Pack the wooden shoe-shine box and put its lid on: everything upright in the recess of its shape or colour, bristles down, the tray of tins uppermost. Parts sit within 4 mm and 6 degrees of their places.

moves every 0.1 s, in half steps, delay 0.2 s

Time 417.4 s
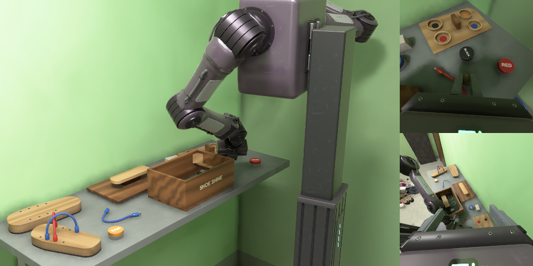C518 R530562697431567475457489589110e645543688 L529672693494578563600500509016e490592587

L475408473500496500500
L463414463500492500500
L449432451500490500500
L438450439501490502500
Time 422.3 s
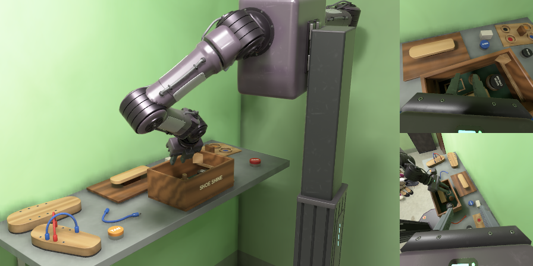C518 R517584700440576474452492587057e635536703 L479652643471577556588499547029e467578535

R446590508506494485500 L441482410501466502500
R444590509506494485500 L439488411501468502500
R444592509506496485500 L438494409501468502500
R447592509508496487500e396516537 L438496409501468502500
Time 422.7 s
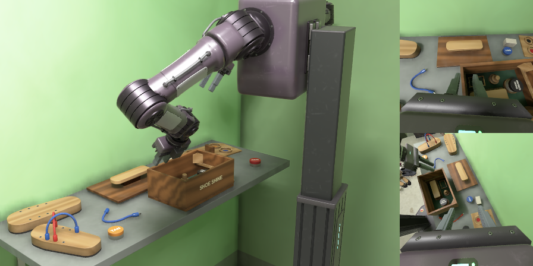C518 R505604702451583475447494585055e616535718 L466647624457577548575500567029e468569519

R447590509508494487500e393516527 L439498408501468502500
R447590509508494487500 L439500408501466502500
R449592508508496487500 L439502408501466502500
R450592510508496487500 L439500408500468503500
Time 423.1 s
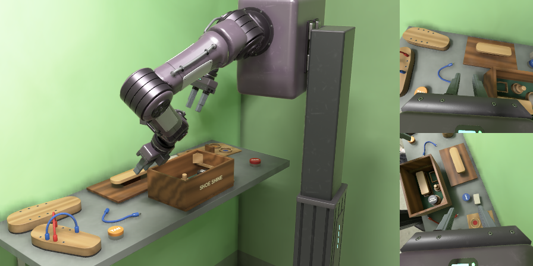C518 R492625704462589477443496582055e593538726 L452646604446576537556500583029e473561506

R450592510508494487500 L439500408500468503500
R453594510506494488500 L442500408500468500500
R456594508506496488500 L450500420500472500500
R463592507506496491500 L460500433500476503500
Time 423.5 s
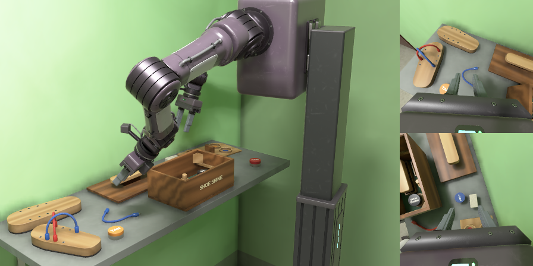C518 R481647706472594481439499580055e570546726 L438646584438575522533500594029e478553499

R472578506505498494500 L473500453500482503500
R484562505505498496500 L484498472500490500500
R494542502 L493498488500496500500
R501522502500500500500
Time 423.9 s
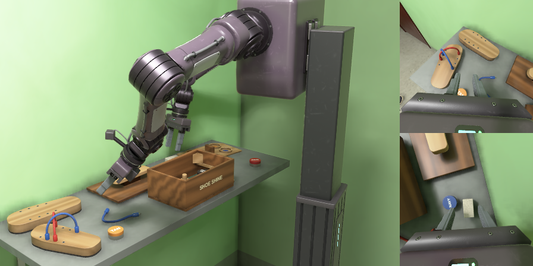C518 R473666708480596483437500578055e551556719 L429647570435575512518500598029e480549495

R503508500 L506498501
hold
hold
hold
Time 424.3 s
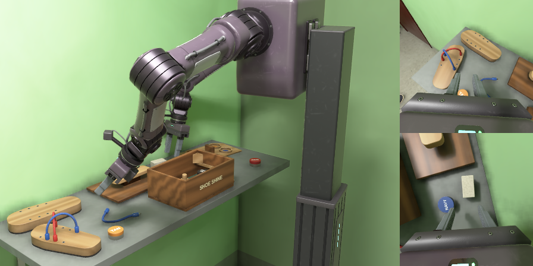C518 R472671708480597483437500578055e547559716 L429646570434575511517500599029e481548495

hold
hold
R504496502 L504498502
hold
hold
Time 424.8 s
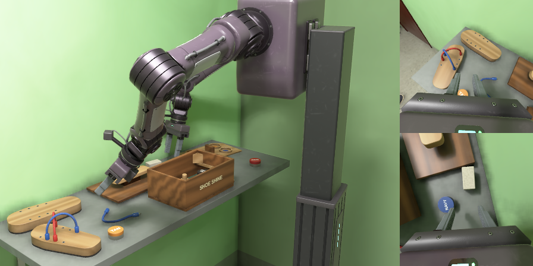C518 R472671708480597484437500578055e548559716 L429646570434575511517500599029e481548495

L503500500
hold
R500498497
R489498488
R472500476500500500511
R454500462
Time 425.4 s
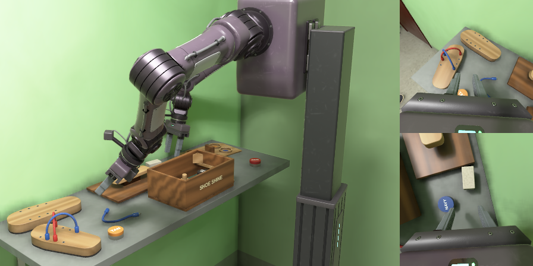C518 R472670708480597484437500578055e548559716 L429647570434575511517500599029e480549495

R444498452
R448498454
R459498465
R475498479
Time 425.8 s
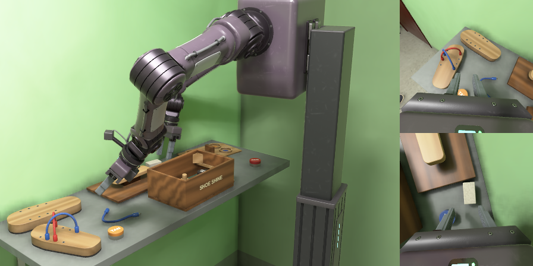C518 R463671701480597483437500578063e539561710 L429647570434575511517500599029e480549495

R489498488
R498498497
hold
hold
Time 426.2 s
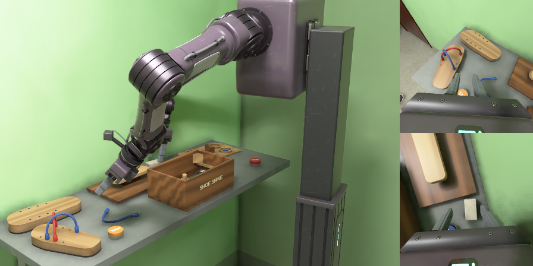C518 R456671695480597484437500578066e533562705 L429647570434575511517500599029e480549495

hold
R502512499501502502500
R501524502
R503524500500502500500
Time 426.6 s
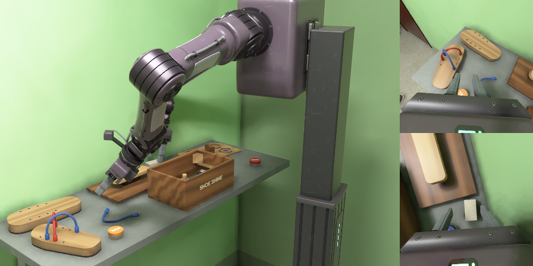C518 R456671695480597484437500578066e533562705 L429647570434575511517500599029e480549495

R503516500
hold
R503500500
R503498500500500500460
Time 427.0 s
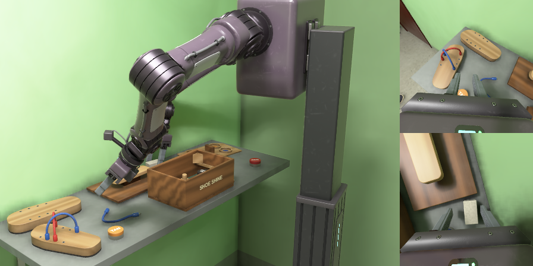C518 R456676695480597484438500579066e532565702 L429647570434575511517500599029e481549495

R503498500500500500460
R503498500500500500460
hold
R503498500500500500462
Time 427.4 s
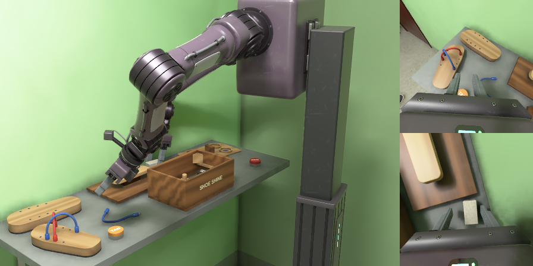C518 R455676695480597484438500579066e531565701 L429647570434575511517500599029e480549495

hold
hold
hold
hold
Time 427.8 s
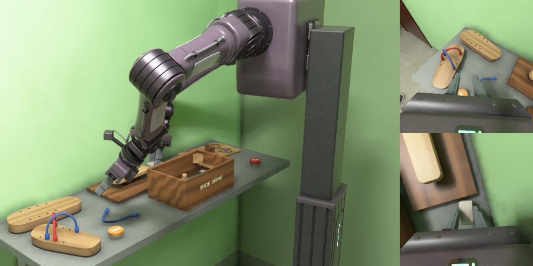C518 R455676695480597484438500579031e531565701 L429647570434575511517500599029e480549495

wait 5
R506498501
hold
hold
hold
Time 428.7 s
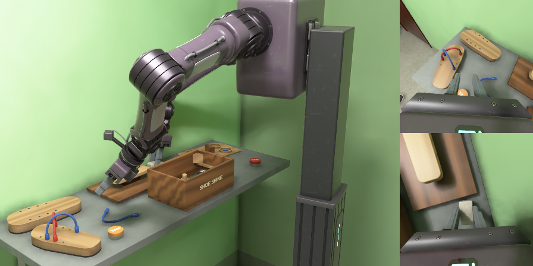C518 R456676695480597484438500579031e531565701 L429647570434575511517500599029e480549495

R505478494
R508454487498498501500
R513434468498496501500
R521426445500494500500
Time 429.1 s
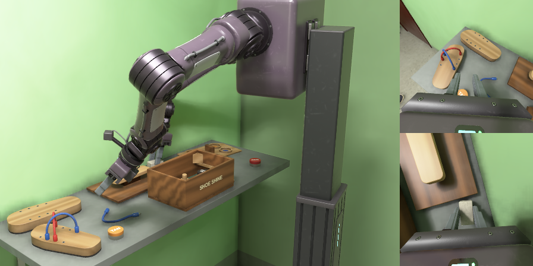C518 R456673694480597484438500579031e532564703 L429647570434575511517500599029e480549495

R526428428500492500500
R529434419500492500500
R530440416500492500500
R530444413499490498500e495476504
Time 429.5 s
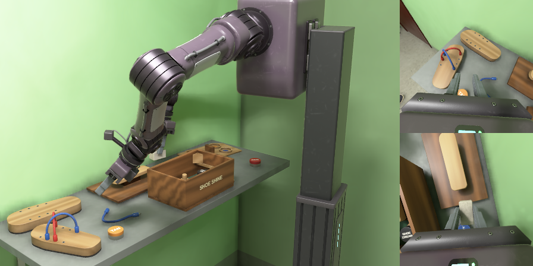C518 R460657681480597483434499575031e538557711 L429647570434575511517500599029e481549495

R531448410499490498500
R534454408500490500500
R534464405500490500500
R533480403499490498500
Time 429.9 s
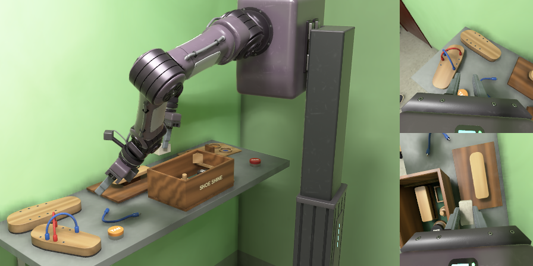C518 R466646662481597482429500571031e538552712 L429647570434575511517500599029e480549495

R532510409499490498500
R528542420500492500500
R521572447498494501500
R512588476
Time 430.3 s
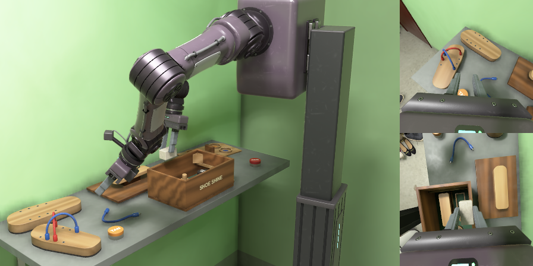C518 R473645641484597481424500565031e533553708 L429647570434575511517500599029e480549495

R507584492
R504568499
R504544502
R502524503
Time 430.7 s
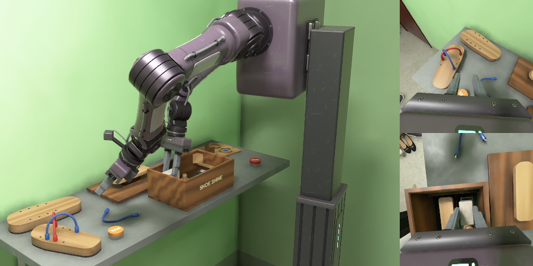C518 R475663635484597480423500564031e530563702 L429647570434575511517500599029e480549495

R501510502
hold
hold
hold
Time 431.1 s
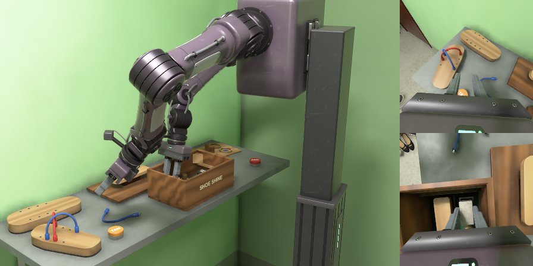C518 R475668636483597480423500564031e531566700 L429647570434575511517500599029e480549495

R500500500
R499504498
R499508498
R500508500
R503508500
R503508500
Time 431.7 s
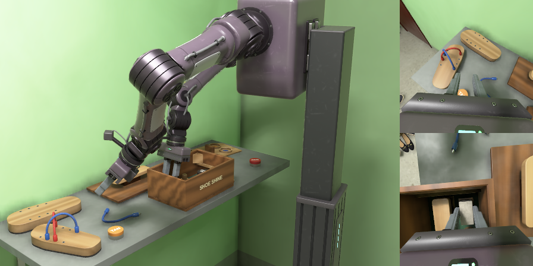C518 R474669635484597480423500564031e530567699 L429647570434575511517500599029e480549495

R503508500
R504508502
R503508500
R503508500
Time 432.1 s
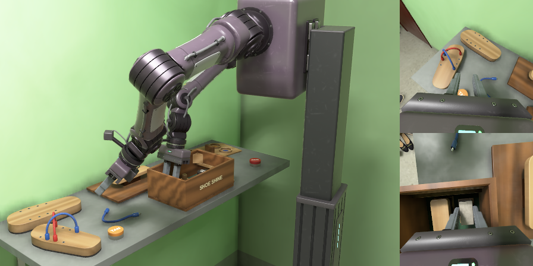C518 R474672635483597480423500564031e530568698 L429647570434575511517500599029e480549495

hold
hold
R501500502500500500510
R501500502500500500506
hold
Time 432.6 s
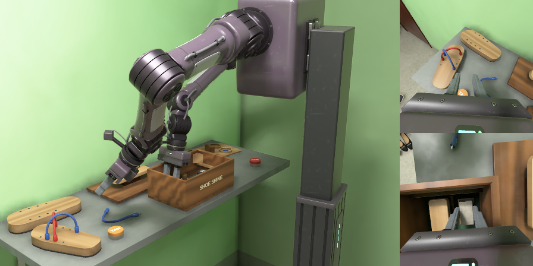C518 R474673635483597480423500564031e530568698 L429647570434575511517500599029e480549495

hold
hold
hold
hold
hold
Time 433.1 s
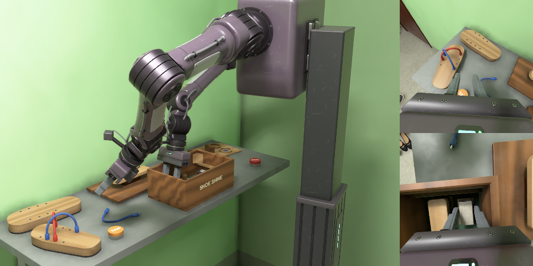C518 R474673635484597480423500564037e530568697 L429647570434575511517500599029e480549495

R503474500
R503448500
R503420500
R504404505500502500500
R510410527498514501500
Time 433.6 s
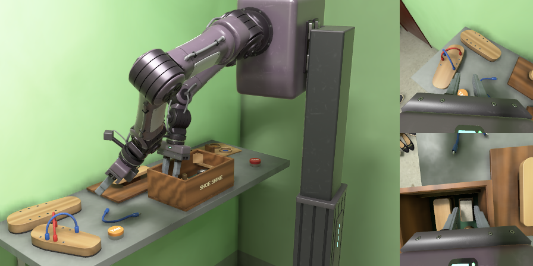C518 R474668635483597480423500564037e530566699 L429647570434575511517500599029e480549495

R520428550495524504500
R526454568495532506500
R527476577495536506500
R527492577495536506500
